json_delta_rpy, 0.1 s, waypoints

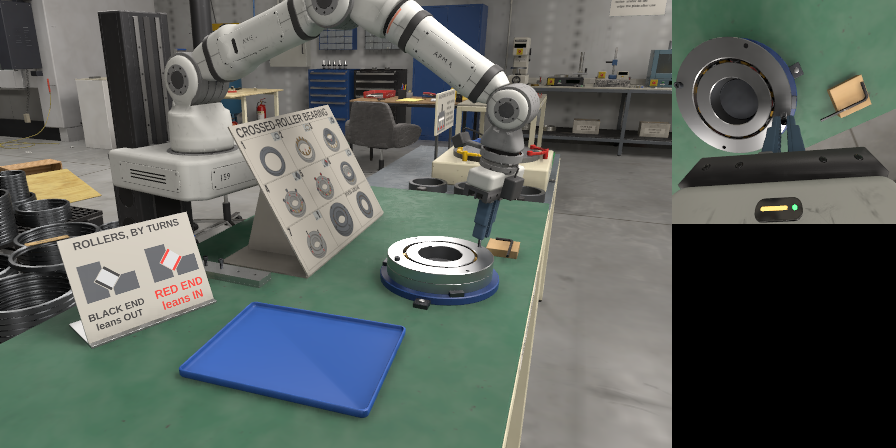R 726 45 81, -16 3 -99, 20 98 0, 8. Base. Camera 1012 -834 389, -54 78 -31, 83 56 -1

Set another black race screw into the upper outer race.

{"arm": {"position": {"x": 0.3, "y": 0.1, "z": -1.6}, "grip": 0.00}, "base": {"forward": 0.1, "left": 0.0, "turn_left": 0.0}}
